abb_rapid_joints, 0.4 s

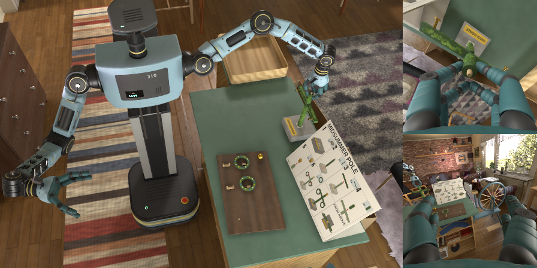R joints 23 27 19 93 -74 91 -140, 515 -237 426, 33 94 -7, 93 -34 -11, 112, tips 19 -66 131, 19 66 131, -19 66 131, -19 -66 131. L joints 30 122 -79 68 -44 65 150, 138 762 270, 0 -1 -100, -86 -51 0, 15, tips 19 15 130, 19 -16 131, -19 -5 127, -19 6 126. Torso joints 832. Base. Camera 1091 53 1444, -58 11 -81, 21 98 -1
T_ROB_R: MoveAbsJ [22.7,27.5,19.0,93.1,-74.2,90.9,-140.4], vmax, fine, tool0;
T_ROB_R: g_MoveTo 111.7;
T_ROB_R: Set_thumb [18.6,-65.8,131.2];
T_ROB_R: Set_index [18.6,65.7,131.2];
T_ROB_R: Set_middle [-18.6,65.7,131.2];
T_ROB_R: Set_ring [-18.6,-65.7,131.2];
T_ROB_L: MoveAbsJ [30.1,121.7,-78.9,68.1,-44.3,65.2,149.7], vmax, fine, tool0;
T_ROB_L: g_MoveTo 15.1;
T_ROB_L: Set_thumb [18.8,15.3,130.2];
T_ROB_L: Set_index [18.6,-16.0,130.9];
T_ROB_L: Set_middle [-18.6,-5.0,126.7];
T_ROB_L: Set_ring [-18.6,5.5,126.4];
Set_torso [831.8];
Set_base [0.0,0.0,0.0];

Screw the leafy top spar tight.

T_ROB_R: MoveAbsJ [22.6,27.4,19.0,93.0,-74.2,90.9,-140.6], vmax, fine, tool0;
T_ROB_L: MoveAbsJ [38.0,118.6,-76.8,67.1,-54.3,69.3,93.2], vmax, fine, tool0;
T_ROB_L: g_MoveTo 0.4;
T_ROB_L: Set_thumb [18.9,-0.6,124.3];
T_ROB_L: Set_index [18.6,9.9,118.9];
T_ROB_L: Set_middle [-18.6,7.8,119.8];
T_ROB_L: Set_ring [-18.6,-6.5,120.7];
Set_torso [832.8];
Set_base [0.0,0.1,0.0];
